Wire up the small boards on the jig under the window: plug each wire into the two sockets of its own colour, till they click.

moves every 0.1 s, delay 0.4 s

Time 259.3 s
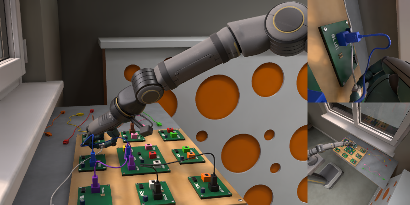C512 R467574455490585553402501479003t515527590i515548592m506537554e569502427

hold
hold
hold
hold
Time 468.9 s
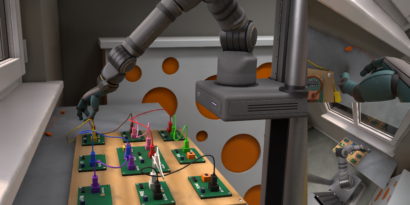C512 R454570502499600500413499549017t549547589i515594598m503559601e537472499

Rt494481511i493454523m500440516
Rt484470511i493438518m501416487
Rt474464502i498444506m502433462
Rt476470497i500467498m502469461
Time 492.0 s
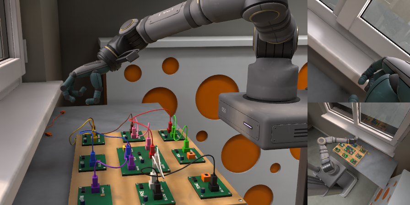C512 R458545445485596476404479479013t515522590i514557591m505537563e554486427

R489499561504508496500e471503517
R488499568506510495500e468505520
R487499573506511494500e466506523
R487499575507512494500e465507526
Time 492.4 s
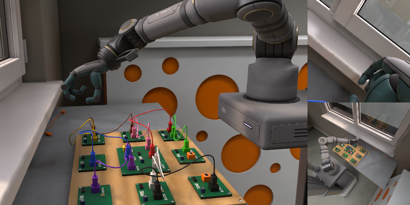C512 R457545451485596476404480479013t515522590i514557591m505537563e552486429

R486500576507513493500e465508529
R486501575507513494500e466510531
R487505574507513494500e467512533
R488513569507512494500e470515532
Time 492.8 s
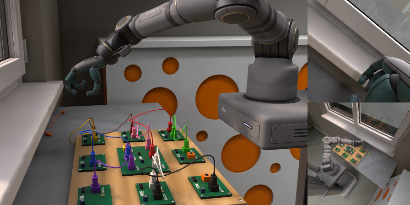C512 R453545471488598482402486488013t515522590i514557591m505537563e543487434

R491531553507512494500e476523523
R493549535507512494500e484529512
R496562517506511495500e490533503
R499564507505508496500e494534499
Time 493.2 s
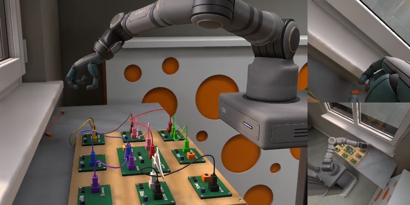C512 R449546494493599491400493500013t515522590i514557591m505537563e532490443

R500556502503505498500
R501546501
R500534500
R500524500
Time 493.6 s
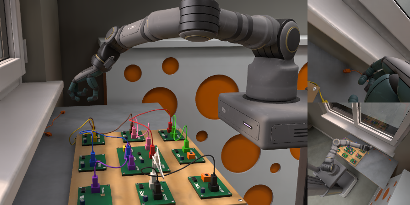C512 R447559505499600498401499512013t515522590i514557591m505537563e526497449

R500515500
hold
hold
hold
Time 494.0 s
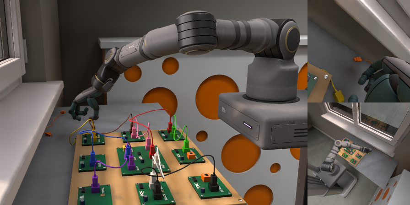C512 R447573505500600500401500515013t515522590i514557591m505537563e525505449

hold
R500501501500503500500t500502500i500498500
R500503501500507500500
R501506500500512500500
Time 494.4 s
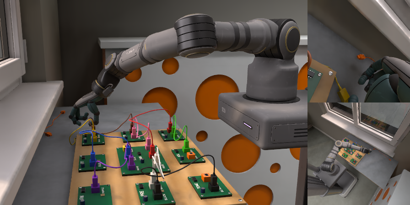C512 R447576505500600500401500515013t515522590i514557591m505537563e524506449

R501509500500517500500t500502499i500498499e505507491
R501511500500520500500t500505498i501495498m500500497
R500511500500521500500t499500500i500499500m500500499
R500511500500519500500t500498501i500501501m500500501
R500511500500515500500
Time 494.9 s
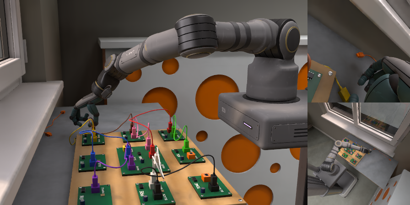C512 R447577505500600500402500522010t515523590i514556591m505537562e525507449

R501511500500510500500
R501511501
R500510501
R500509501
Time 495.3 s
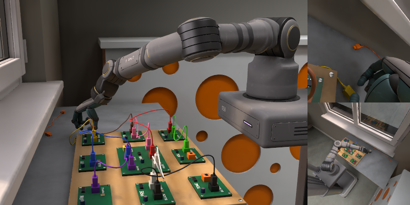C512 R447581505500600500409500542009t514524590i515554591m505536562e526508446

R500507500
hold
R500503500500500499500
hold
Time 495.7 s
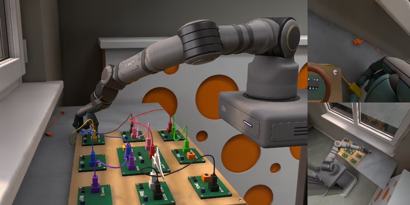C512 R448584505500600500412500548010t515523590i515555591m505537563e526510446

Ri499501501
Rt499500501
Rt500502501i500499502
R500502500t500505500i500496501
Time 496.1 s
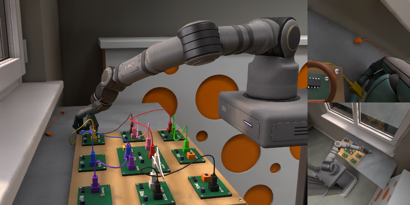C512 R448585505500600500412500548010t515523590i515555591m505537563e526510446

hold
R501502500i500496501
Ri500496501
Rt500497500i500500501
Rt500500499i500498499m500500499
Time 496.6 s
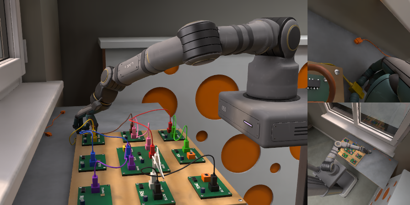C512 R447585505500600500412500548006t515526590i515553591m505537563e526510446

Rt501505497i501495497m500500497
Rt501509496i502492496
Rm500500497
Ri501492497m500500497
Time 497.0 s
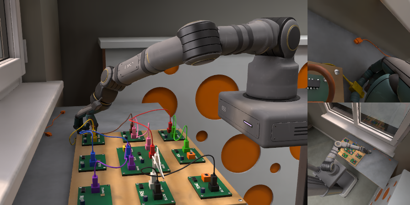C512 R447585505500600500412500548005t514526590i515551591m505537563e526510446

hold
Rt501508497m500500497
hold
R500500501
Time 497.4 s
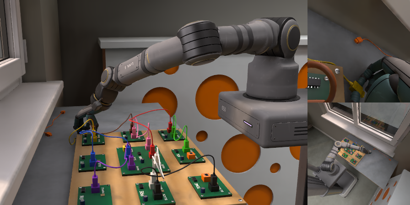C512 R448585505500600500412500548003t515528589i516549590m505537559e526510446

R500494501m500500498
R500486501
R500477501
R500471501m500501498
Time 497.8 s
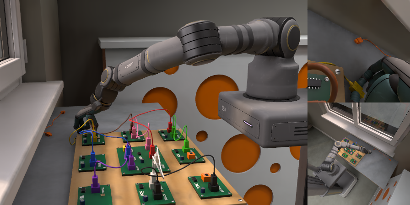C512 R448585505500600500412500548003t515528590i515549591m505537556e526510446

R500468503500498500500
R499468507500496500500e500486501
R498475516500490500500
R496484525500483500500
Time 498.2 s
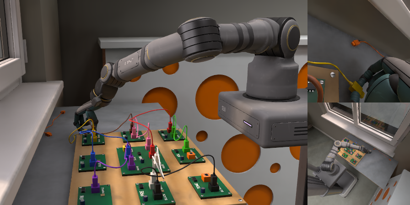C512 R448581505500600500412500548003t515528590i515549591m505537554e526508446

R494492533500478500500
R493496537500475500500
R493498539500474500500
R494500538499473500500
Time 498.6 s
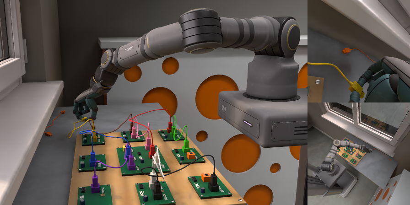C512 R447572507500600500410500543003t515528590i515549591m505538553e527504446

R494504535499475501500e485508547
R496508530499479501500
R497513522500485501500
R498516513
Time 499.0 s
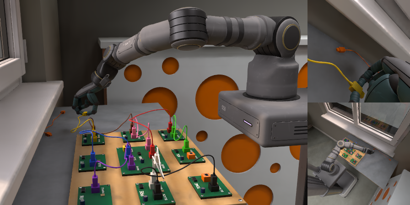C512 R445571518501600500402501519003t515528590i515549591m505538553e521503457

R499519506
R500520503
R500520501
R500519500
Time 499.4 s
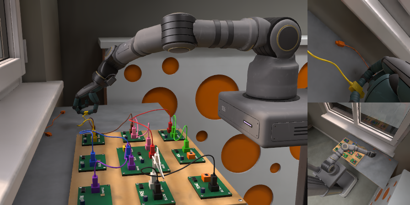C512 R444573527500600500400500498003t515528590i515549591m505538553e516505470

R500518500500500500500
R500517500
R500512500
hold
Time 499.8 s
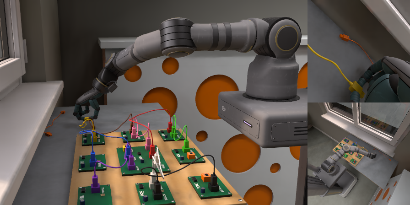C512 R444579528500600500400500496003t515528590i515549591m505538553e516508473

hold
R500501500
hold
hold
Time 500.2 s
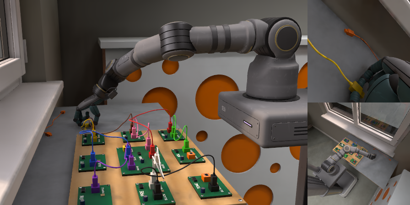C512 R444584528500600500400500496003t515528590i515549591m505538553e516511475

R501499500t500504498i501496498
R501497501t500499500i500499500
Ri500501500
Rt500498500i500502500
R501499500t500498500i500503500
R501499500
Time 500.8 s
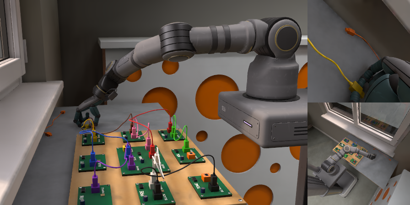C512 R444585528500600500400500496003t515528590i515549591m505538553e516511475

R500494500i499502500m500499502
R500488500m500500505
R500479500i500501500m500500505e500492495
R500473500i500501500m500500505e501490494
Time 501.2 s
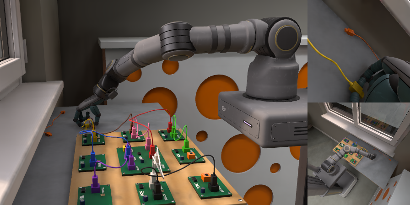C512 R444584528500600500400500496006t515525590i515551591m505538553e516510475

R500470500m500500505
R500473500m500499504
R500480500
hold
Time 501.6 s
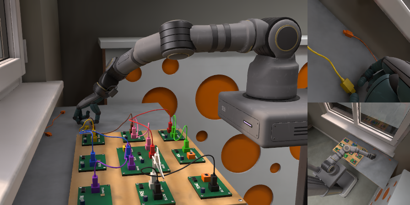C512 R444581528500600500400500496008t515524590i515553591m505537557e516509474

hold
hold
hold
hold
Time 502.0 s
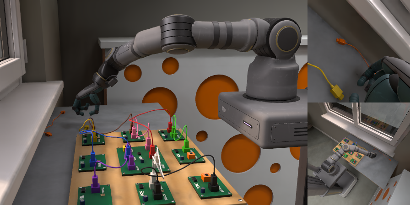C512 R444573528500600500400500496008t515524590i515554591m505536562e516506472

R500492500t500498500i500503500
R500483500501500500500
R500470499506500500500
R500461499511499501500
R500454497517499501500e509487469
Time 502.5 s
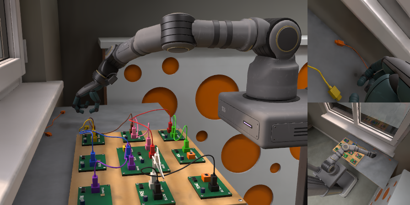C512 R444572528500600500400500496008t515524590i515554591m505536562e516505472

R501451497521498502500
R501451494524498502500
R501454490525498502500
R501469480526498502500
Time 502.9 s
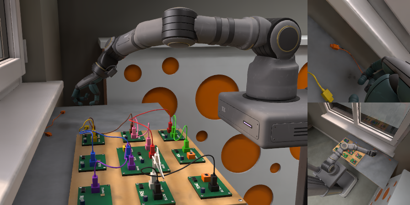C512 R444564528500600506400500495011t515523590i515557591m505536562e517502470

R501488471526498502500e523516451
R501513472526498502500e523531454
R501531480525498502500
R501544490525498502500
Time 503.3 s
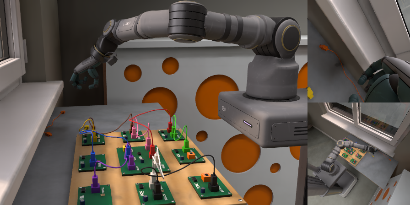C512 R444549527497596529400499493011t515523590i515557591m505536562e520499459

R501550496524498502500e518552481
R501552498521498501500
R501552499517498501500
R501546500511499501500
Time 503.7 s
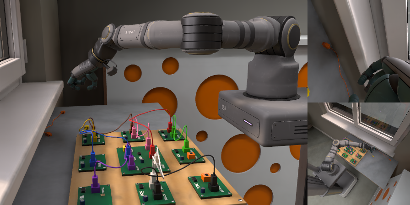C512 R444552520495584553400499491011t515523590i515557591m505536562e527505445

R501540500e502516502
R501530500
R500522501
R500513500
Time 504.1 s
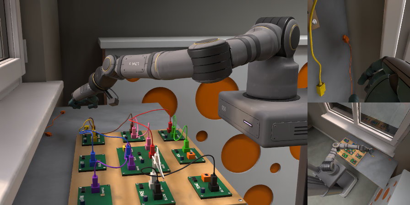C512 R444567519492571570401500489011t515523590i515557591m505536562e532519441

hold
R500503500
hold
hold
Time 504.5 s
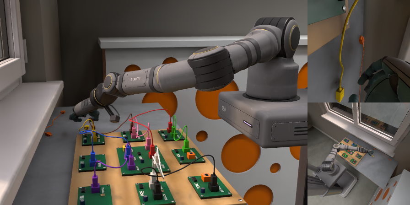C512 R445576520492568573401500489011t515523590i515557591m505536562e532524441

hold
R499504505
R499508508
R499512512e494504509
R499513512e493503510
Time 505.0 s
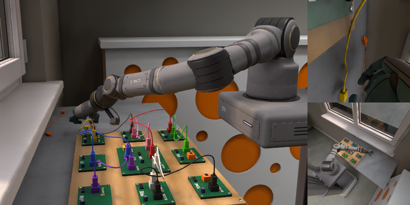C512 R445577519492568573401500489011t515523590i515557591m505536562e532524441

R499512511e493500509
R499510509e495500507
R499508507e495501507
R499507505e496500505
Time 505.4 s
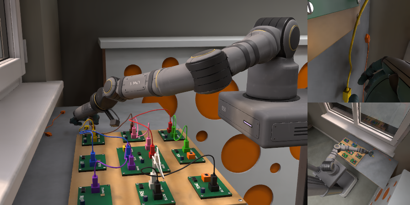C512 R444580522492568573401500489011t515523590i515557591m505536562e532526443

R499505504e497500504
Re498501503
Rt500499501
Ri499500501
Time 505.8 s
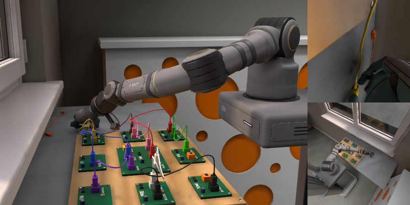C512 R444583524492568573401500489011t515523590i515557591m505536562e530526445

hold
hold
Rt501504501i501495501
Ri501495500
Rt501504500i501495500
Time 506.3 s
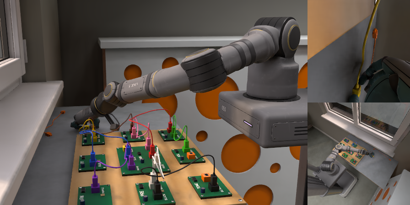C512 R444583525492568573401500489011t514522590i514556591m505536562e529526446

Ri501494500
Rt500502500
Rt500502500i500495500
Rt500498500i500499499
Rt501502498i501496497
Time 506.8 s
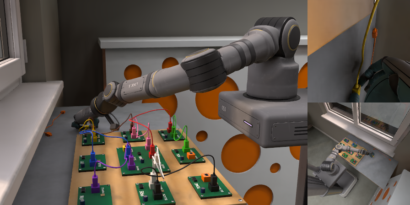C512 R444583525492568573401500489006t514526590i515552592m505536562e529526446

Rt501506497i501493496m500500498
Rt502508496i502491496m500500497
Rt501507497i501493497
Rt501508497i501492497m500500497
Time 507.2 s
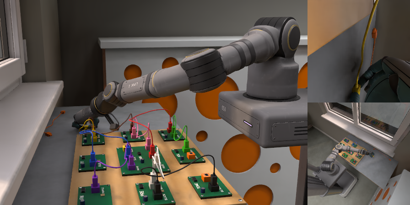C512 R444583525491568573401500489005t514526590i515550592m505536562e529526446

hold
Rm500500497
hold
hold
R500498501t502509496m500500498
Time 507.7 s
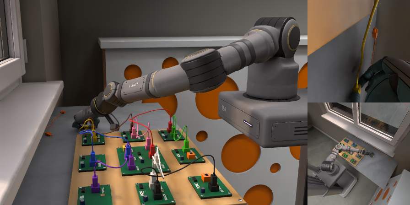C512 R444583525492568573401500489003t514527590i515549591m506536559e529526446

R500491501
R500477501
R500460500t501507496i501493497m500501498
R500446500t501505498i501496499
R500436500t501504498i501497499e500458491
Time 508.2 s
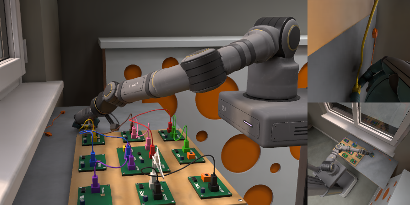C512 R444583525492568572401500489003t514527590i515549591m506536555e529526446

R500432501
R501431501
R501438501e503462496
R501449501
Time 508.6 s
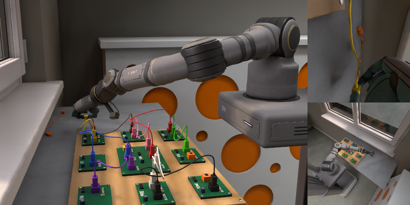C512 R444572525491568572401500488003t514527590i515548592m506537553e529519444

R501464501
R500479501
hold
hold
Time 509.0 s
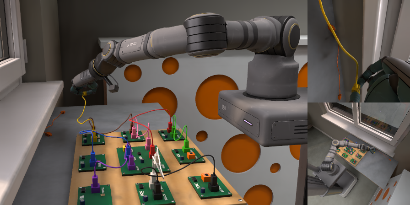C512 R444552525491568572401500488003t515527590i516548592m506537553e529506443

hold
hold
hold
B499506500
